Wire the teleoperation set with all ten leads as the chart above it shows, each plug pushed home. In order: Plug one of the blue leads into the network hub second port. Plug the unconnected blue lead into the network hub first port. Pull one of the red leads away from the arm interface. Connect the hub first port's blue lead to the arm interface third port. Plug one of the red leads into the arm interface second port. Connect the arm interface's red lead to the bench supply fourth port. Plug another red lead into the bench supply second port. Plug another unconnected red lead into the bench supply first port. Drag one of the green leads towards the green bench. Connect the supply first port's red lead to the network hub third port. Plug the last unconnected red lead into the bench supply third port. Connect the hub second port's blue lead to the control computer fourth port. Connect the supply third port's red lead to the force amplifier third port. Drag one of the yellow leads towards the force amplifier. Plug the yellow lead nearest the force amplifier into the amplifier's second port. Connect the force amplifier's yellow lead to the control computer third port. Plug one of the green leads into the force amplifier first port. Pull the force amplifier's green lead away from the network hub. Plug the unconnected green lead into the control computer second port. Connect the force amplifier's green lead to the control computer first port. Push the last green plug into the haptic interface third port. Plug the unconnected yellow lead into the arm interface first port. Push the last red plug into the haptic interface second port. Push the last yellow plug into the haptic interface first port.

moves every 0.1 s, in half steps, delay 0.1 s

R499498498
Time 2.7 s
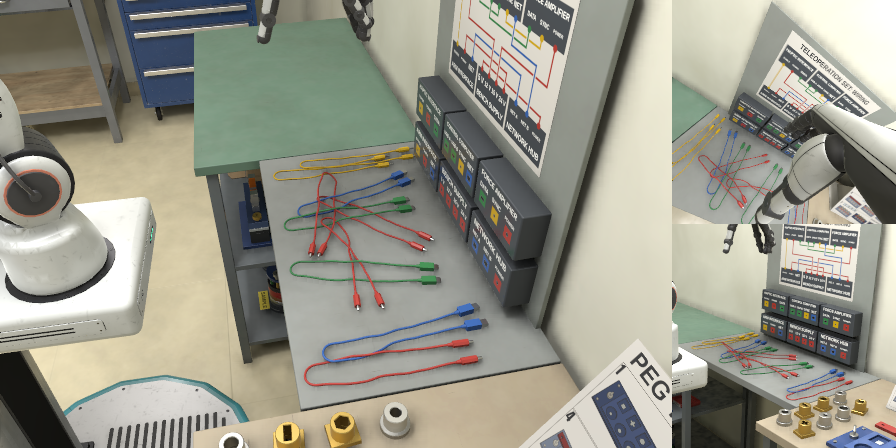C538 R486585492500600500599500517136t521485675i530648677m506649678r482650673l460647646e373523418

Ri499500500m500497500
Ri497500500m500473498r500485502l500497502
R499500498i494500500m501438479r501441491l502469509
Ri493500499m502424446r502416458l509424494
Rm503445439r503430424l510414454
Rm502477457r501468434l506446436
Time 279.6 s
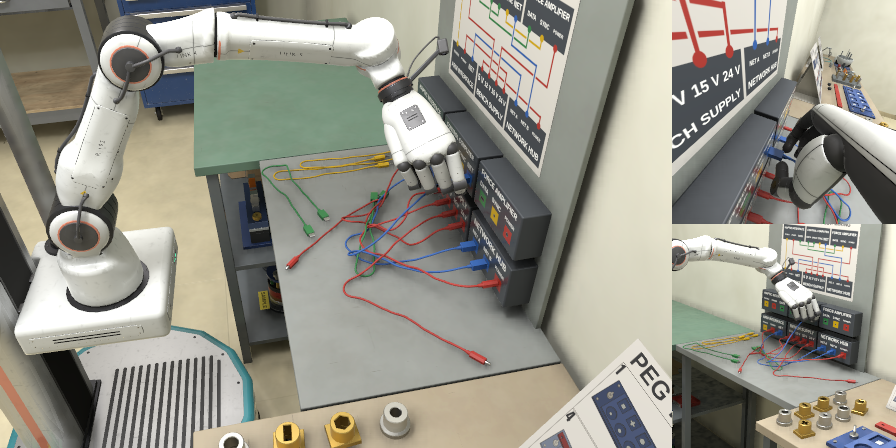C538 R549653474539592508520500402008t524546655i525588658m509562604r486558593l470556584e412588479

R483484496
R481478495
R479478496
R476476495
R479480496
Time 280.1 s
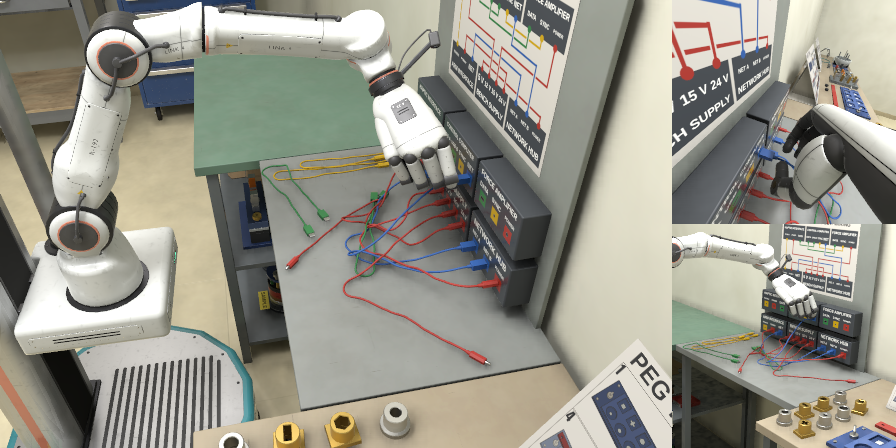C538 R545649473539592508520500402007t524546655i525588657m509562605r486557594l469555584e408586479

hold
hold
R499500498
hold
R484492489t500501499i500498499
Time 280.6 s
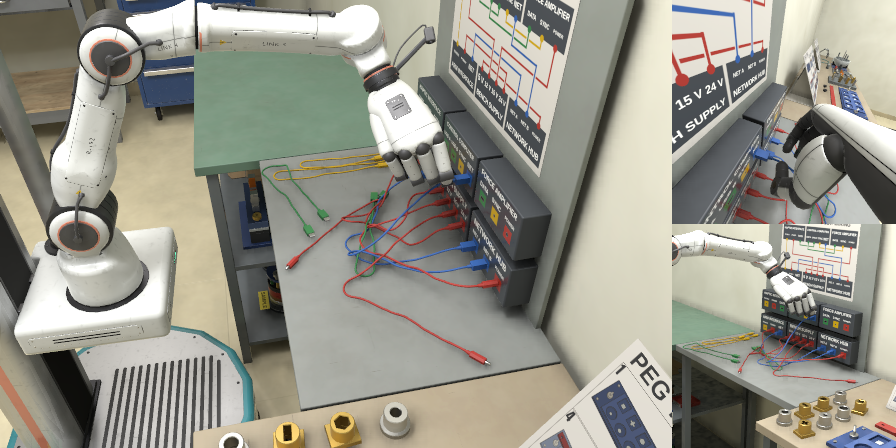C538 R543647473539592508520500402007t524546655i525588657m509562605r486557594l469555584e406585478

R464480476t501504498i501496498m500500498r500500498l501501498
R462476458501506497500t500501499i500498499m499500500r500500499l501500500
R484488442500518496500t500504499i500496499m500500498r500500497l501500498
R505500426498524496500t500499501i500501501m500500502r500500501l500500501
R514502411498526496500t500501500i500499500m500500501r500500501
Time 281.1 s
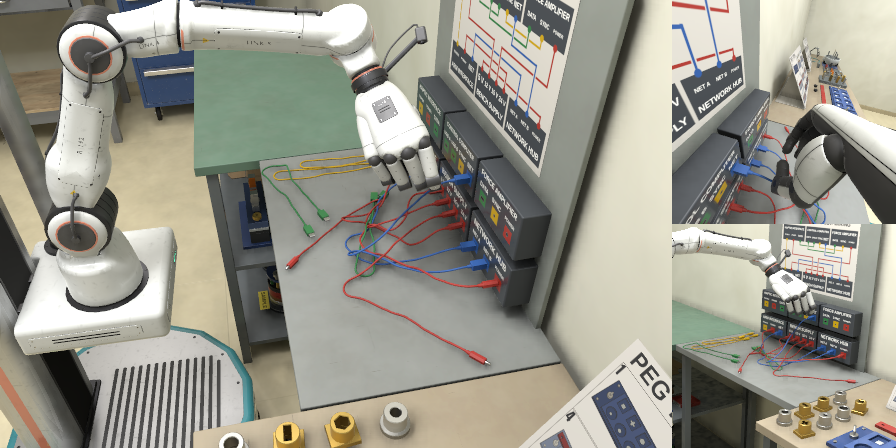C538 R538644462542591505511500401002t524549653i525584655m509561603r486557592l470555583e400583476

R512500401500528496500t500498501i500502501m500501502r500500502
R513500399499528494500
R512500401498528494500
R513500403498528494500
R514498400498528494500
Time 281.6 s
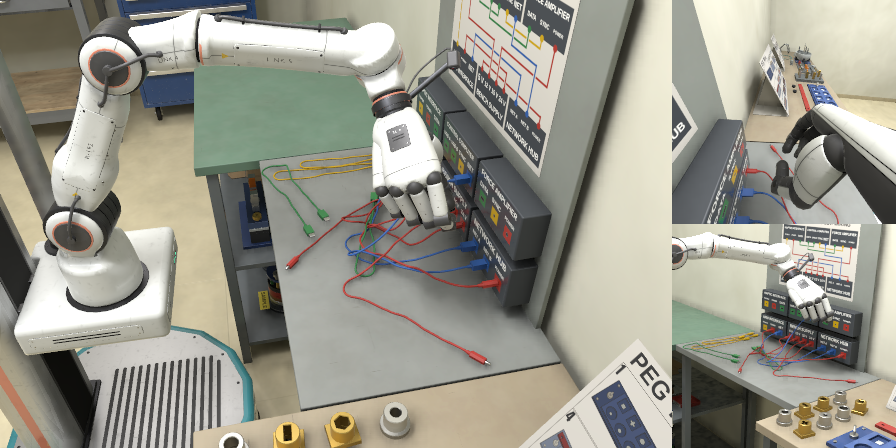C538 R542645435545589494486500401005t524548654i525586657m509562605r486557594l470556584e409586472

R514498400497528493500
R511512410497526493500
R509530424498522494500
R506556449498516496500
R502580480
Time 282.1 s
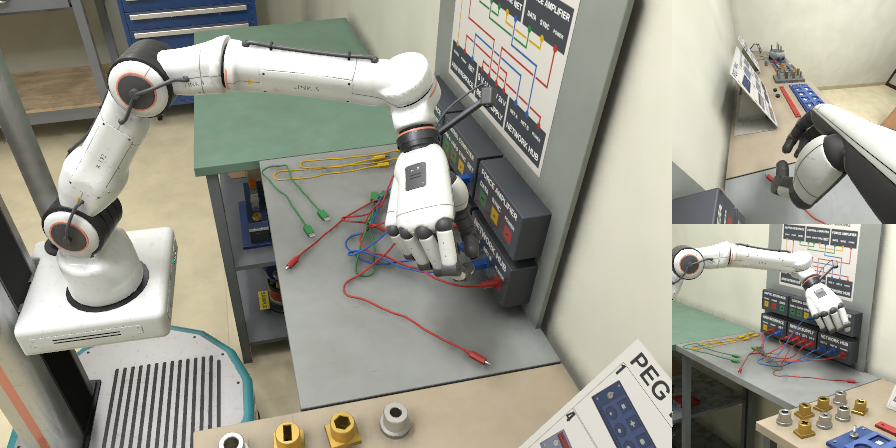C538 R547649410547587482463501407005t524548654i525586657m509562605r486557594l470556584e421593466

R498594496
R499600503
R497596503
R497586503
R496560502
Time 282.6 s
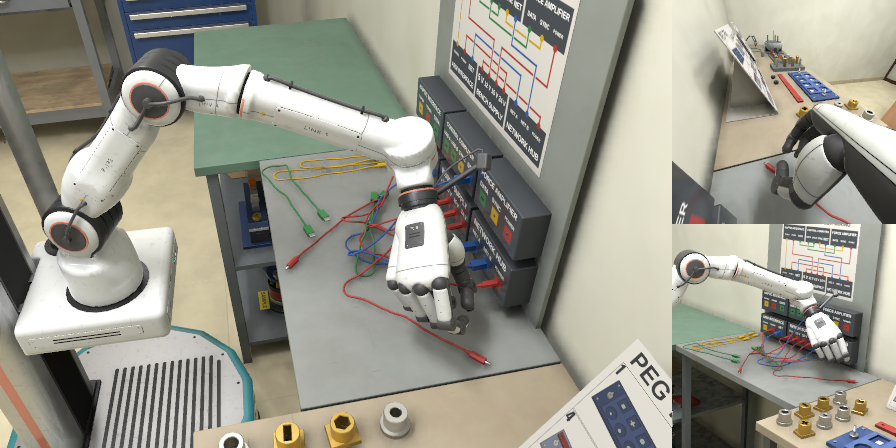C538 R547676408547586481462500408005t524548654i525586657m509562605r486557594l470556584e425597464

R496526502
hold
R498498501
hold
hold
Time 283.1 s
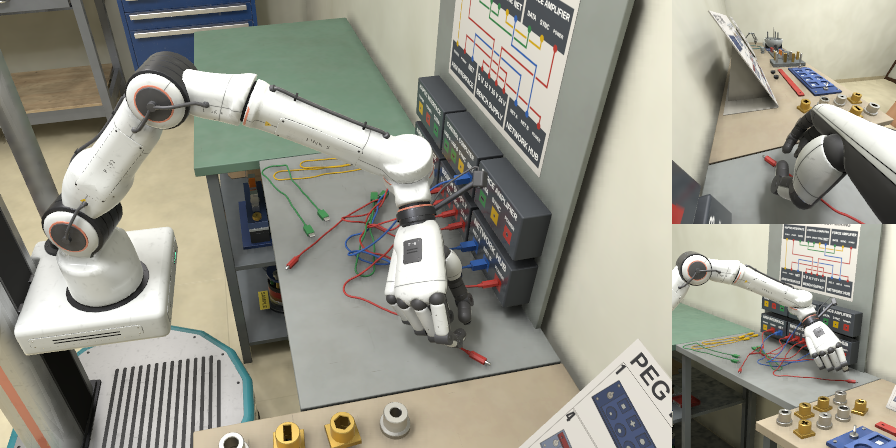C538 R547682409547586481462500408005t524548654i525586657m509562605r486557594l470556584e427598464

R512510488500502500500
R525524478
R528532479500502500500
R518528486499502498500
R508526492
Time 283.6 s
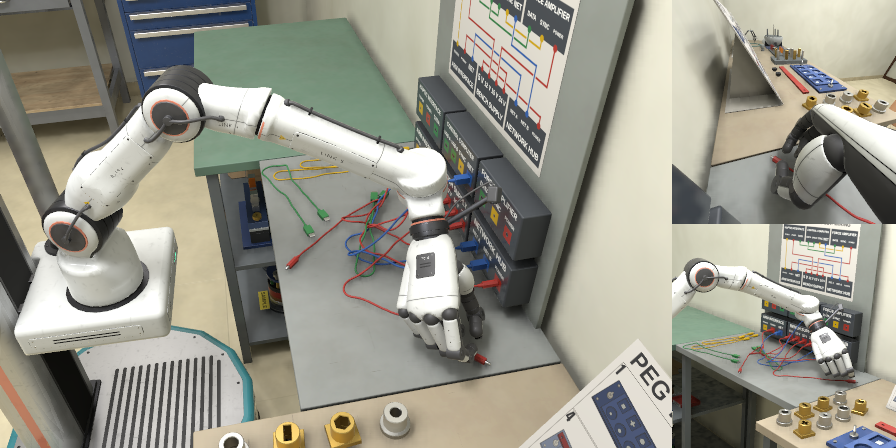C538 R552687405546586480460500408005t524548654i525586657m509562605r486557594l470556584e433603463

R501528497
R498524501
R498520501
R498508501
R498502501
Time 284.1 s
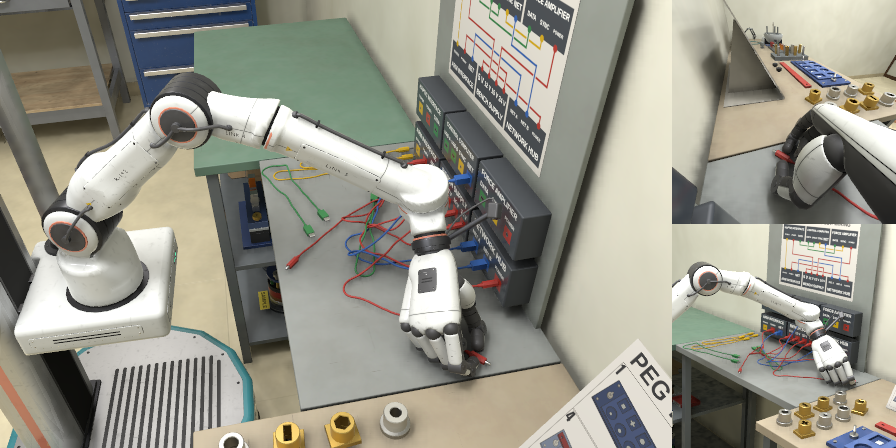C538 R553694404547586480460500408005t525548654i526586656m509562605r486557594l470556584e435606462

hold
Rt499499501
Rt499503501i499498501
Rt499505500i500495500
R498504501
Rt500503500i501495500
Rt500500499i500498499
Rt500505497i501494496m500500497r500500497l500500497
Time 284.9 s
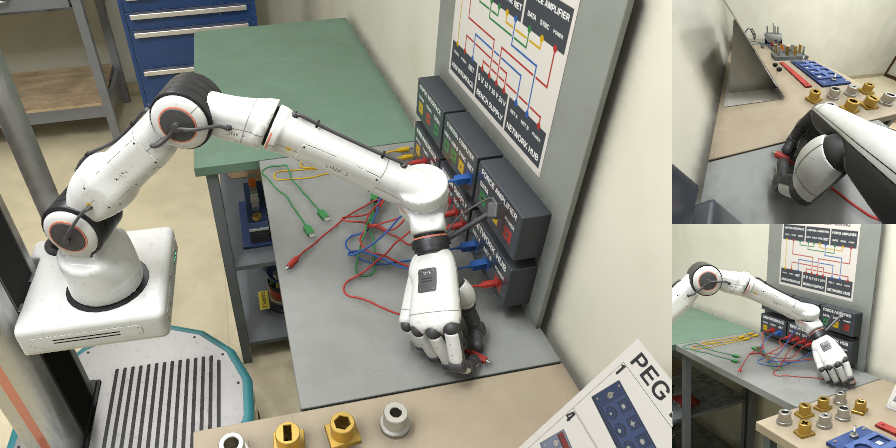C538 R553694404547586480460501408000t525552654i526582657m509562605r486557594l470556584e435606462

Rt501510495i502490494m500499495r500500496l501500496
R497504499t501511495i502489494r500500496l501501496
R497502499t501511496i502490495m500500495r500500496l501501496
Rm500500495r500500496
Rr500501496l501501497
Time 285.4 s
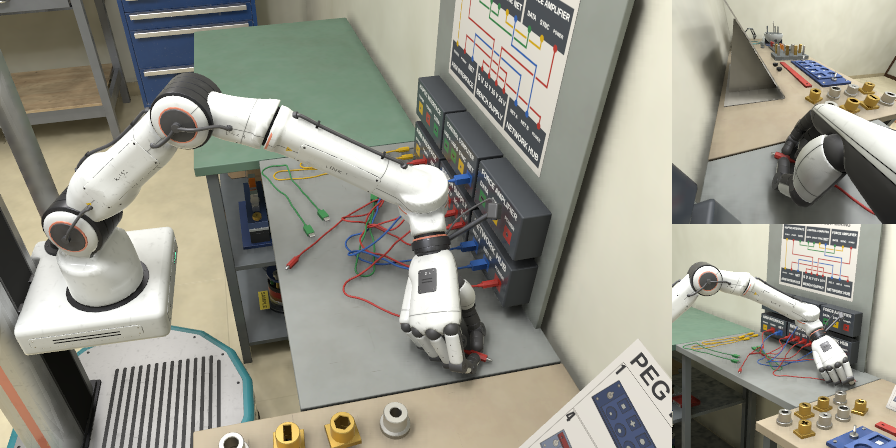C538 R553694404547586480460501408000t525553653i526580655m509561600r486557589l470557580e435606462

R497500499t501513495i502487494m500500496r500501496l500501497
R497488499t503520490i504480489m500500496r500501496l500501497
R497474499t503521489i504479488m500500496r499501496l500501497
R496464500i504480488m500501496r499501497l500501497
R494460501500498500500t503517492i503484491m500501496r499501497l500501497
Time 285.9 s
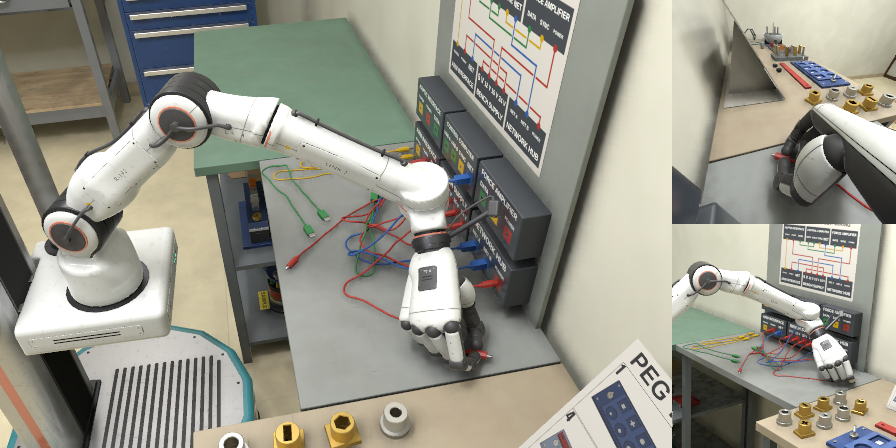C538 R553692404547586480460500408000t524554653i526579656m509562593r486558583l470558575e435606462

R487446501500486500500t503513494i502488494m500501496r500501497l500501497
R481428502500474500500t503510496i502491496m500501497r500502498l500501498
R475414502500468500500t503511495i502489495m500502499
R475410502502466499500t503514493i502487493r499502500l500500501
R475408502500466500500t504517492i503485492m500501501
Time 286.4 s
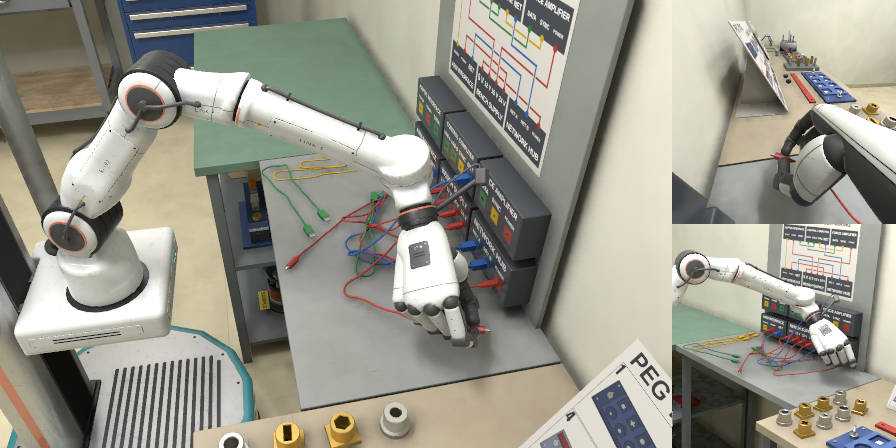C538 R549675405549586488476500403000t524554654i526579656m509564587r486560579l469560571e423595462

R475410502500468500500t504519490i504483490m500500501
R479424511501468502500t504521489i504481488
R479436522501470502500t504523487i504478486
R479452553502478499500
R479466579502488499500
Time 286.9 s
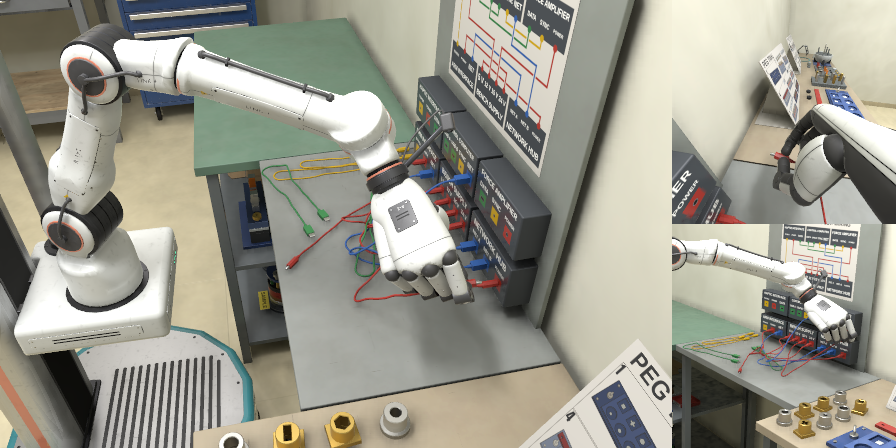C538 R543654409550586504507500400000t524554654i526579656m509564588r485561579l468560572e405585463

R493484590500492500500
R509500581500492500500
R533514556
R549516529t504521488i503480487
R537514510t504522488i503479487
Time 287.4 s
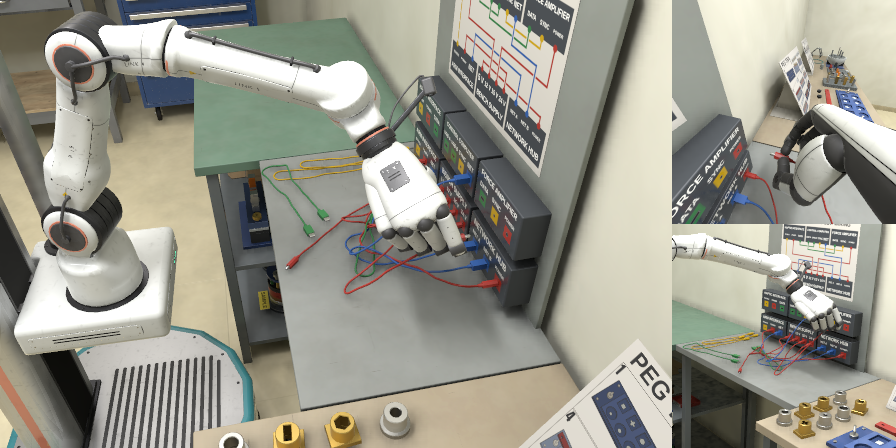C538 R544651429550586508515500401000t525554654i527579656m509564589r485561579l468560572e401583467

Rt505523487i504478486
hold
R497496499t504519489i503482489r500501499l501500500
Rt504515492i503486492m500501498r500502498l500501498
Rt503511494i502490494
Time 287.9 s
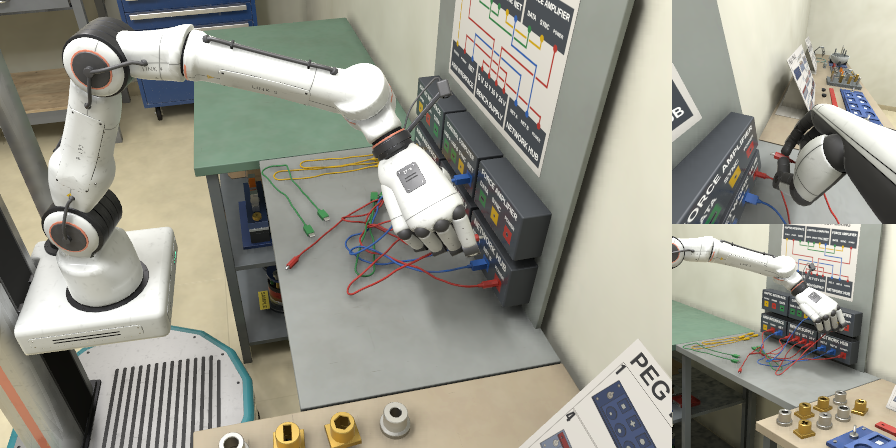C538 R549652430550586508515501401000t524554654i526579656m509564589r485561579l468560572e406585467

Rt503510495i502491495m500500499r500500499l501500500
Rm500499501
hold
hold
R515496504498492505500
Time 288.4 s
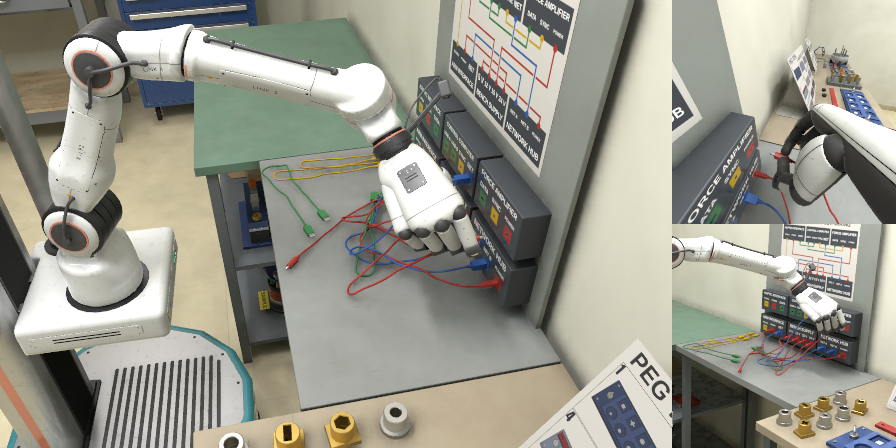C538 R549652430550586508515501401000t525554654i526579656m509564588r486562578l468560571e406585467

R532494508498484510500
R537496506499488509500m500500501r500500501l501499501
R530498504t503513494i502488494
R521498504t503515492i502486492
R514496503
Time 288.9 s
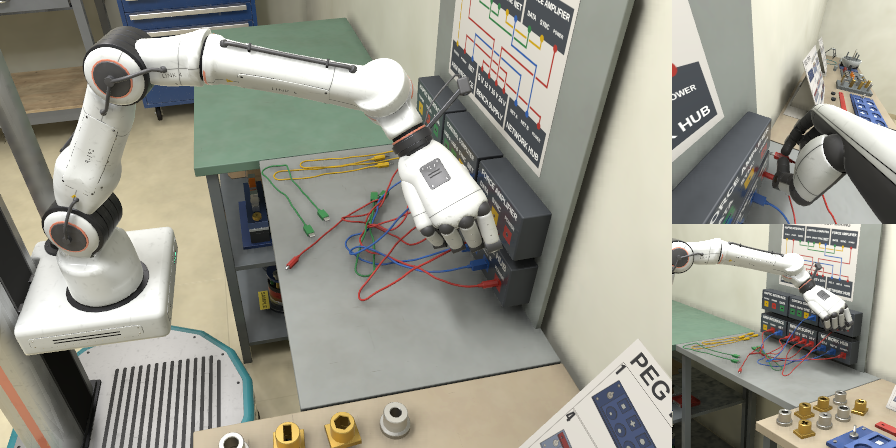C538 R556652432544589511523501403000t525554654i526579656m509564589r486562579l469559572e413589466

R510496502t503512493i502489494m500500499r500500499
R505498502499500498500t503510494i502491495
R505498502t503510495
R505498502t503512494i502490495m500500501
R505498502t504514493i502488493
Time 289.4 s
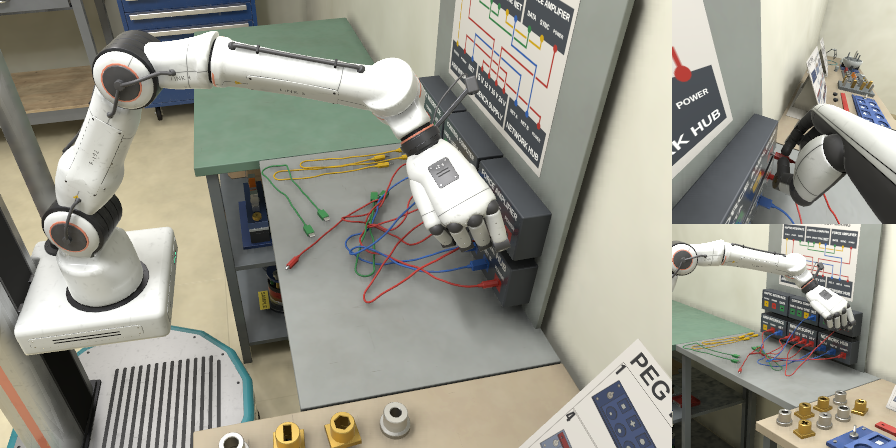C538 R559652432545589511523501403000t525554654i526579656m509564588r486562579l469559572e416590466

Rt505517492i503485492
Rt505519490i504483490
Rt505521488i504481489
Rt506524486i505479487
R501496502
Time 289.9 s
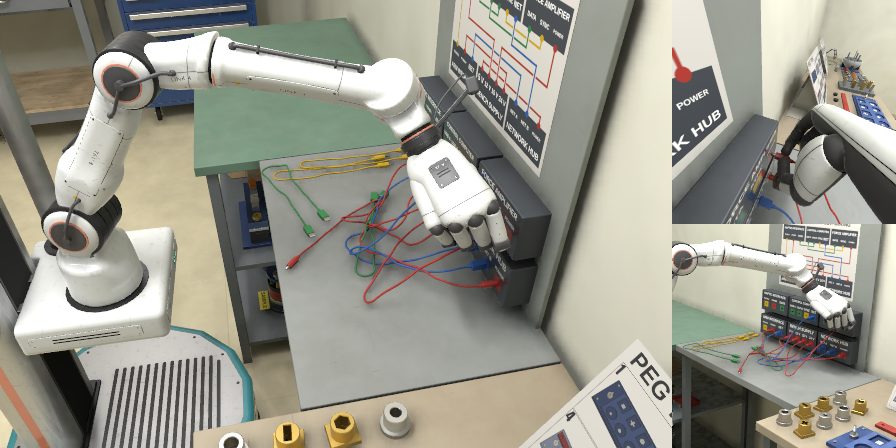C538 R559652432545589511523501403000t524554654i526579656m509564589r486562579l469559572e416590466

R496496502
R487498499
R470498496
R457498492t505521488i504481488
R459496491t504517491i503485491m500500498r499501499l500501499
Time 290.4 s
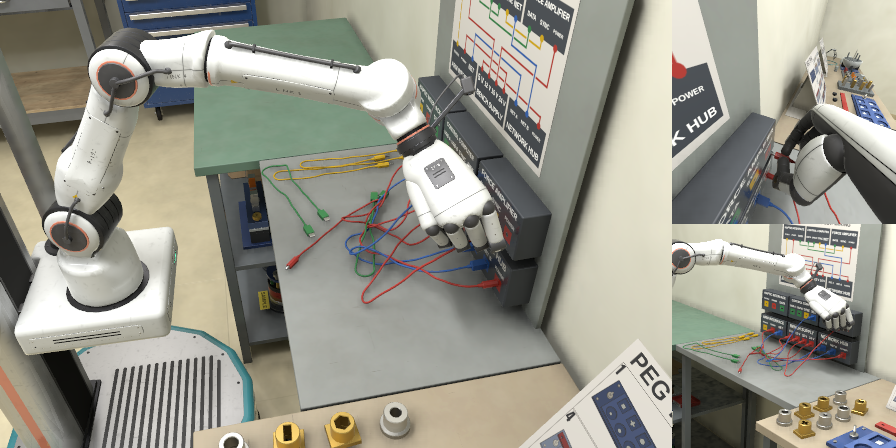C538 R556652432545589511523501403000t525554654i526579656m509564589r486562579l469559572e413588467

R469498494t504515492i503487493m500500499
R484498498t504518490i503484491l501500500
Rt503514493i502488494r500500499l501500500
Rt503511495i502491496
Rr500499500l500500501
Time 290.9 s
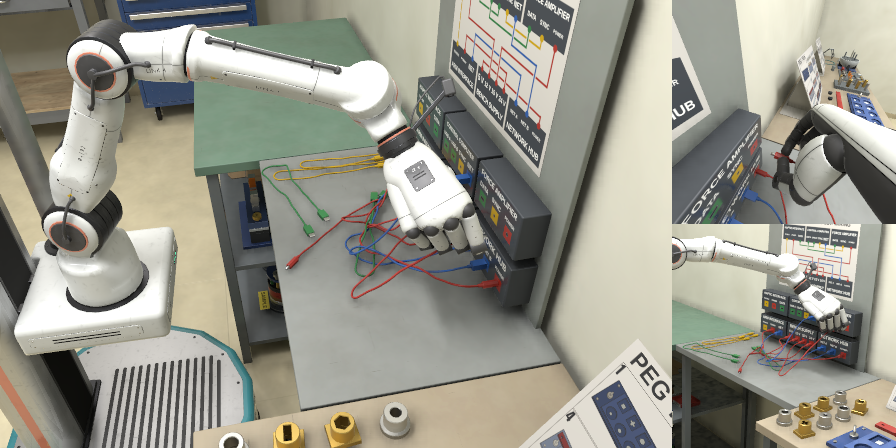C538 R550652431545589511523501403000t525554654i526579656m509564588r485562578l469560571e407586467

Rm500500501
R497498499
hold
R498496501
hold
hold
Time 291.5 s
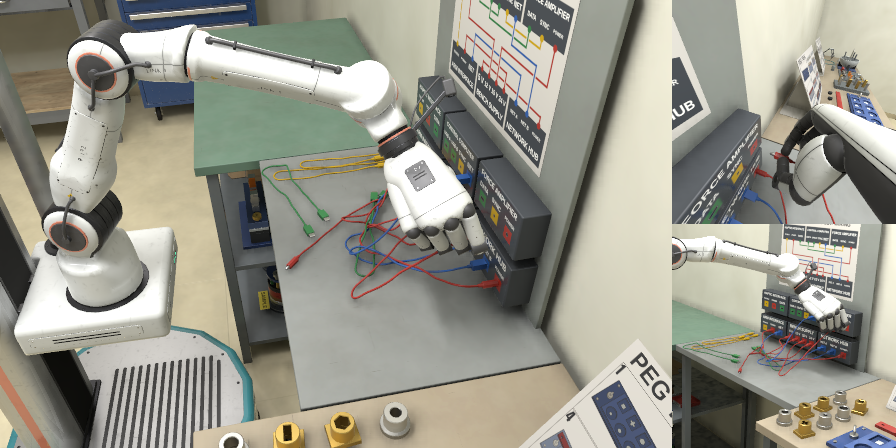C538 R550652431545589511523501403000t525554654i526579657m509564589r485561579l468560572e407586467

R500498500
R512496502499502507500
R523496503497504514500
R529500507t503512494i502490495
R527500508t503514492i502488493
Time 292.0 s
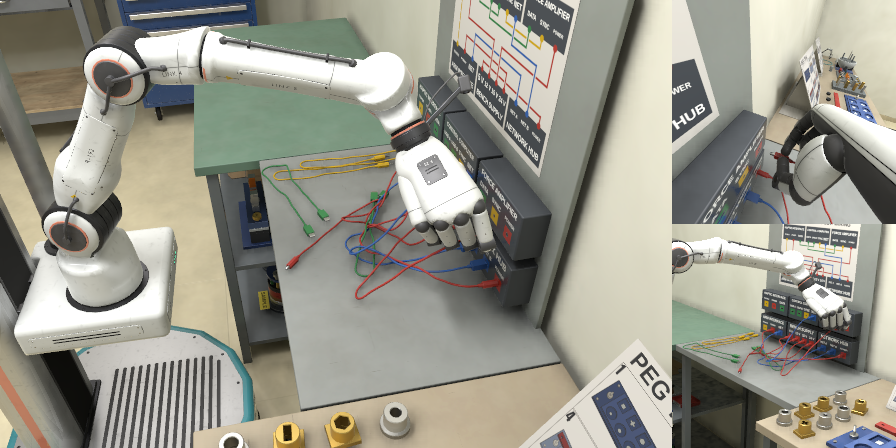C538 R554652431539591509521501402000t525554654i526579657m509564589r485561579l468560572e413588467

R519498505t503517491i502485492
R512498502t504519489i503483490
Ri503484491
Rt504514492i503488493m500500499r500501499l501500499
Rt503511494i502491495
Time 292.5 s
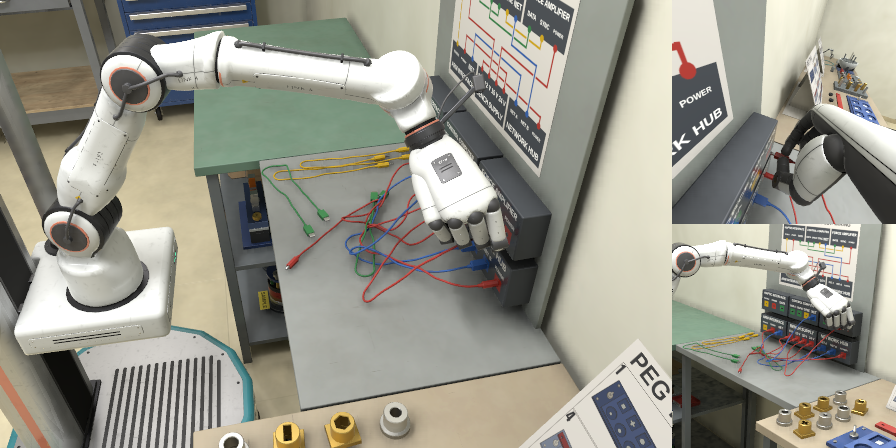C538 R558652432539592509521501402000t525554654i526579656m509564589r485561579l468560572e418591467

Rl501500500
hold
R500498500
R505498502
R508498503m500500501r500500501l501500501
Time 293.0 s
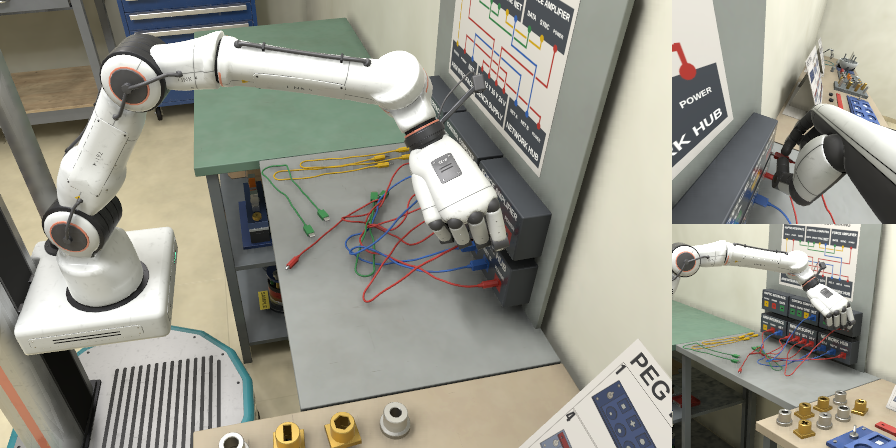C538 R558652432539591509521501402000t526554654i526579656m509564588r486562578l468560571e418591467

R507498501
R507496501t503513493i502489494
Rt504515492i503486493
Rt504518490i503484491
Rt504520489i503481489
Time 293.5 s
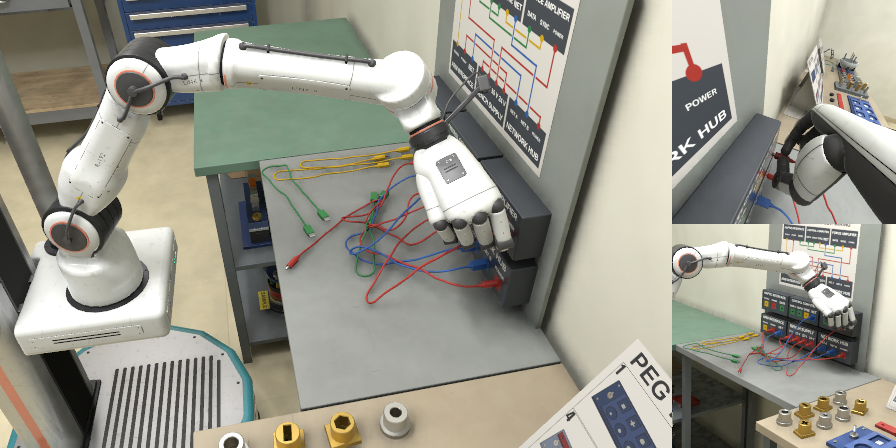C538 R559652432539592509521501402000t525554654i527580657m509564589r486562579l469560572e420593467

Rt505522487i504479487
Rt505523486i504478486
R502494504499502498500i504478486
R502496504501504497500
R504496505500504496500
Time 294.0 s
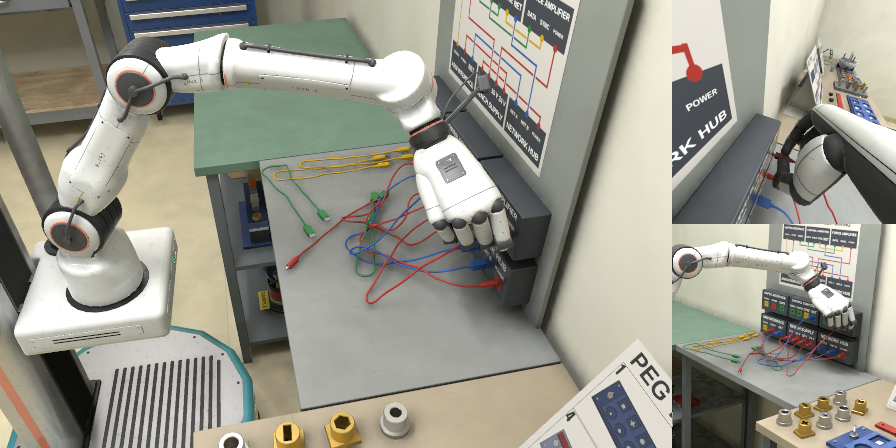C538 R560652432540591509519501402000t525554654i526580657m509564589r486562579l469560572e420593467

R509496505500504496500
R511496506500504496500
R513496505
R515496504
R515496504500500500500t504522487i505478485
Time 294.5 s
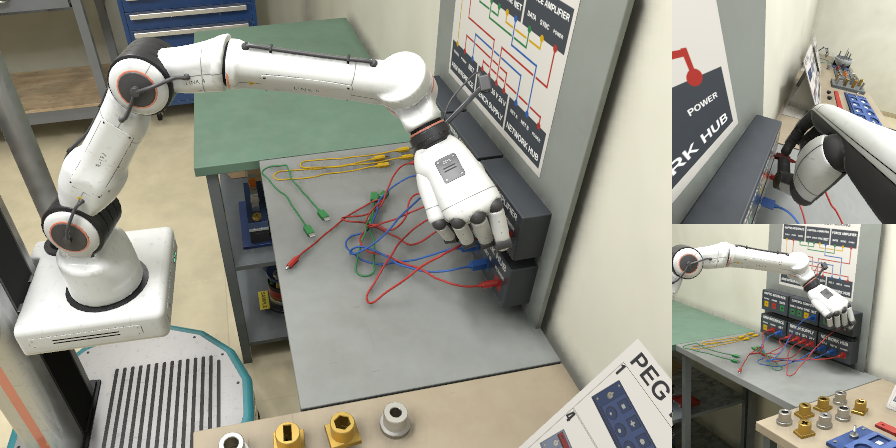C538 R561652433542590508516501401000t524555654i526580657m509564589r486562579l469560572e421593467

R511496504
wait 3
Rt502512494i502488493
Rt501500500i500499500
R506496504t500499500i500501500
Rt501498500i500502500
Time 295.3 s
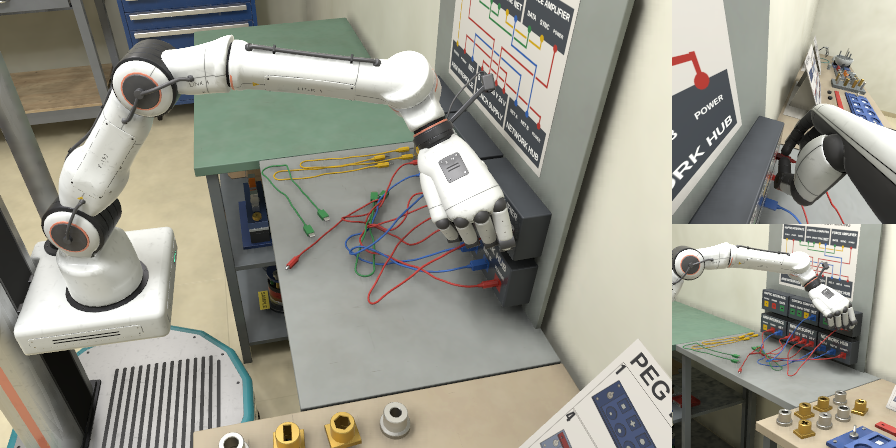C538 R562652433542590508516501401000t522555654i526580657m509564589r486562579l469560572e422594467

Rt500497500i500502500
Rt500496500i500502500
Rt501496500i500504499m500498506r500497504l501498504
Rt501497500i499504499m500497510r500498504l500499505
Rt501498501m500497511r500497509l501497508
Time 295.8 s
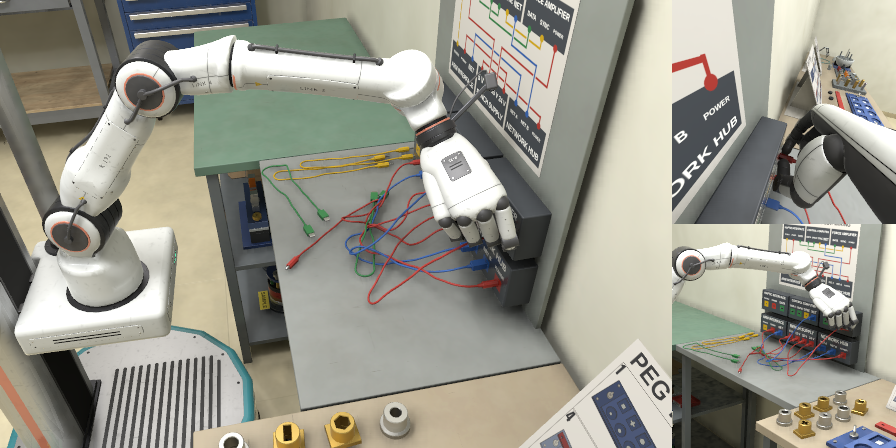C538 R563652434542590508516501401002t523550654i526584657m509564590r486561580l469559573e423594467

Ri500500501m499500509r500499506l500499504
R497498499m499501506
Ri500499500m500500503r500500503l501500502
R495498498m500500503r500500503l501500502
Rr500500503l501500502
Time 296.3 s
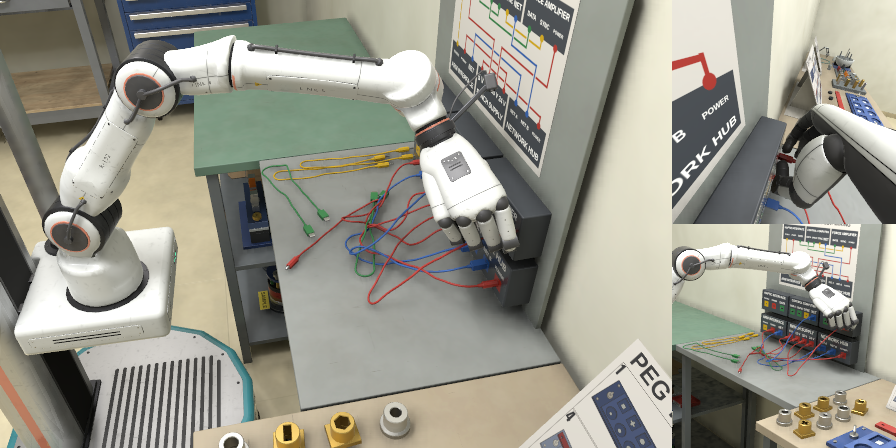C538 R563652434542590508516501401004t524548655i525587657m509561604r486558589l469557580e423594467

R491494499r500500503l500500502
R488492498i500499500r500499502
R479486496l500499502
R466484493r500499501
R457480492l501499501
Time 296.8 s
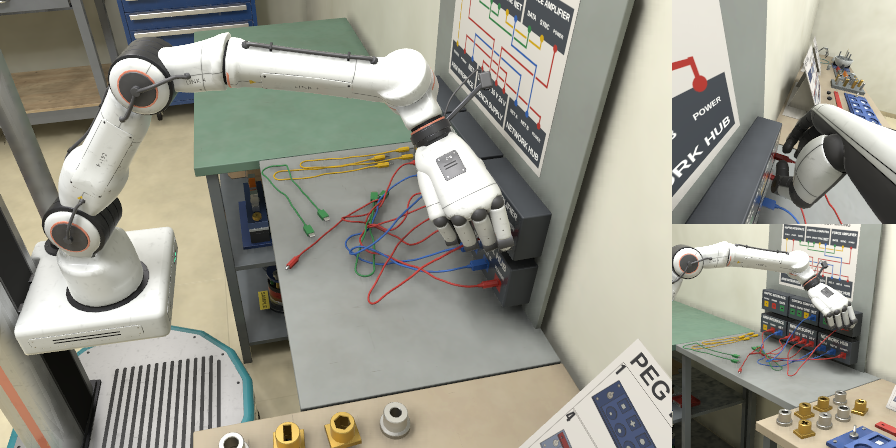C538 R560651433542590508516501401004t524548655i525586657m509561605r486558593l469557583e420592467

R457480492
R467484495l501500501
R484492498
R496498500
hold
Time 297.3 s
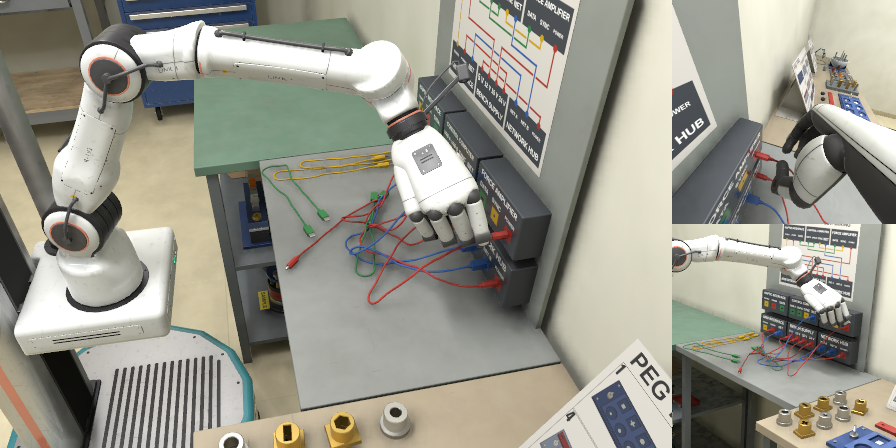C538 R551647431543590508516501401004t524548655i525586657m509561605r486557594l470556585e411587467

hold
R467488505t500501499i500498499
R439480515t501504498i501496498m500501498r500500498l500500498
R434488544t500501499i500498499m500501500r500500499l500500499
R445508574t501504499i501496499m500500498r500500497l500500498
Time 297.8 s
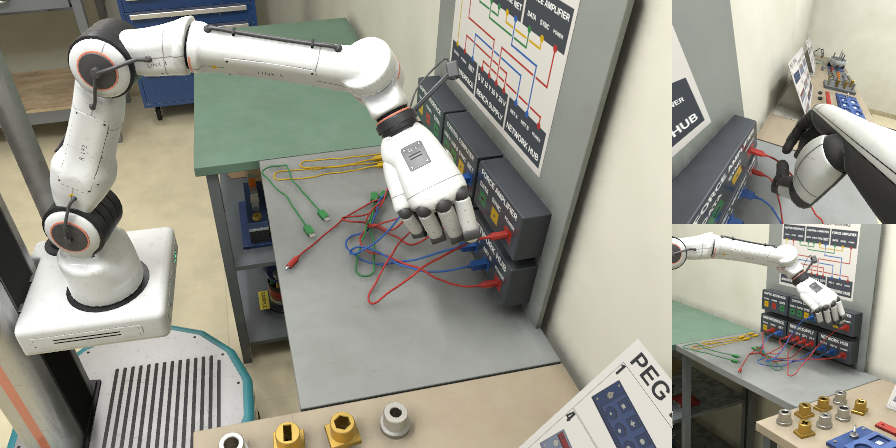C538 R545645433543590508516501401002t524549654i525585656m509561605r486557594l470556584e405584468

R449518589t501506498i501494498m500500495r500500496l501500496
R450516591499498503500i501493497r500500496l501501496
R450518591t499496502i499503502m500500503r500500503l500500502
R449518589i499505503m500499505r500500503l500500503
R449518589m500500503r500500503l500499503
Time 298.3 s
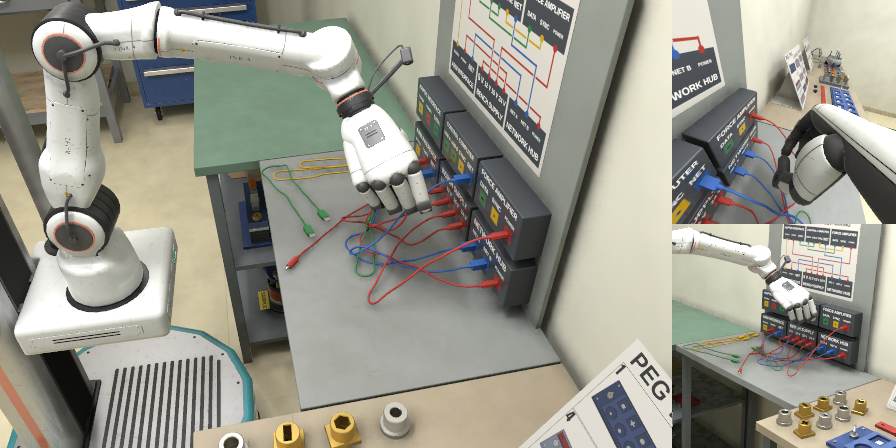C538 R531649455543590507517500401000t525555652i526579654m509561600r486557590l470556581e391580473

R451518589m500501502r500500502l500500502
R452518590502498504500
R450518591
R450516591
R449518589
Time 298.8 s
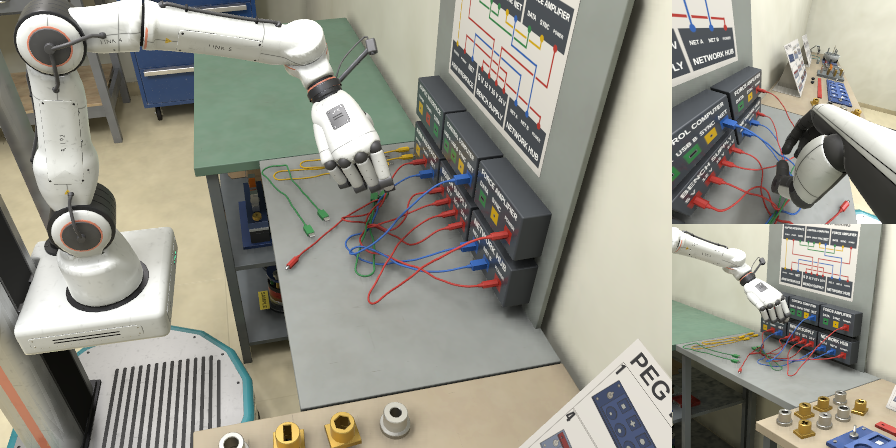C538 R517654479542590507517500401003t524549655i526584657m509562605r486557594l470556585e383579475

R451518589502498504500
R452518590
R451518589
R451518589
R451518589503498503500
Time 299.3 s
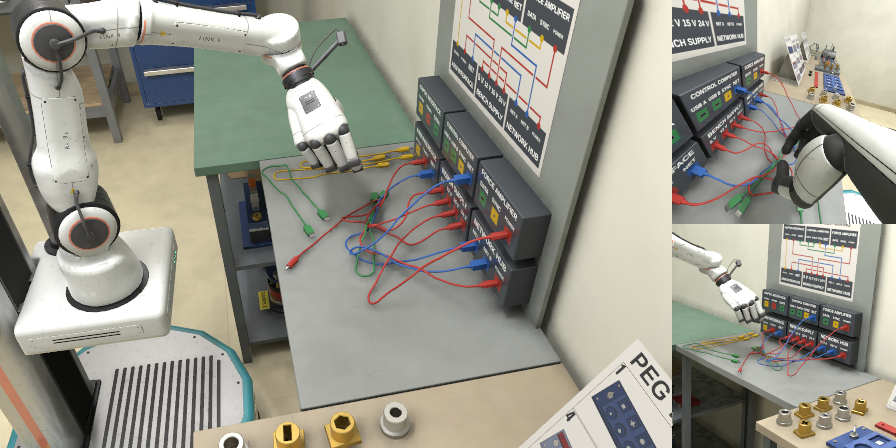C538 R503659504541591506517499401003t524549655i526584657m509562605r486557594l470556585e381578478

R450518591
R450518591502498504500
R451518589
R451518589
R451518589
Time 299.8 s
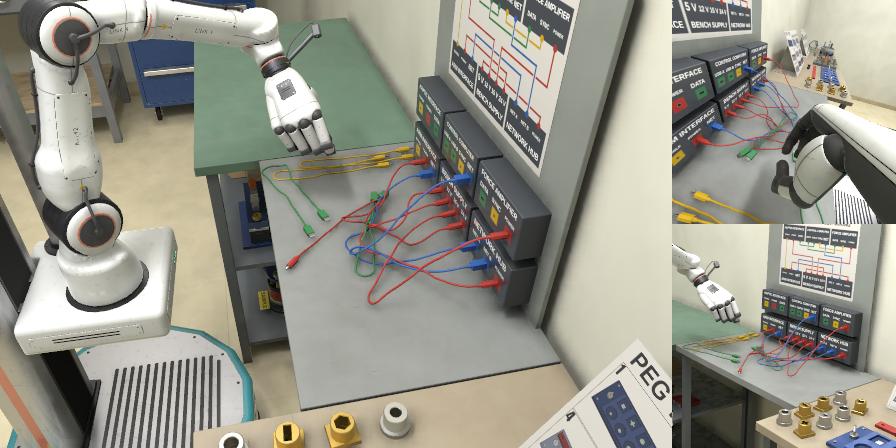C538 R489664528540591507518499402003t524549655i526584657m509562605r486557594l470556585e384579484

R451518589502496504500
R451520589
R452526586
R457536577
R473556549
